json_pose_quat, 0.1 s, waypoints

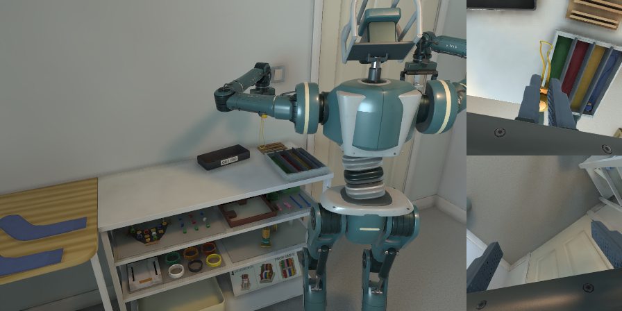R 391 -280 376, 0 0 -100, 0 100 0, 110. L 441 376 264, 1 0 -100, 42 -91 0, 11. Base. Camera -1119 322 779, 90 12 -42, 11 -99 -4
{"right": {"position": [0.391, -0.280, 0.376], "rotation": [0.000, 0.000, -1.000, 0.000], "gripper": 0.110}, "left": {"position": [0.441, 0.376, 0.264], "rotation": [0.001, 0.976, 0.217, 0.003], "gripper": 0.011}, "base": [0.000, 0.000, 0.000]}

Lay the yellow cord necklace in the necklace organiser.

{"left": {"position": [0.481, 0.308, 0.268], "rotation": [0.006, 0.971, 0.240, 0.002], "gripper": 0.000}}
